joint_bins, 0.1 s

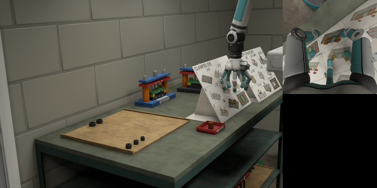R joints 18 29 132 -1 19 -18, 413 -114 135, -1 0 -100, 100 1 -1, 89, tips 0 -53 147, 50 -16 147, 31 42 147, -31 42 147, -50 -16 147. Torso joints 863. Base. Camera -247 1588 544, 58 -78 -23, -81 -58 -4

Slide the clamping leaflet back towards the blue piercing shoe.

128 128 128 128 128 128 146 128 128 128 128 128 128 128 128 128 128 128 128 128 128 128 128 128 128 128
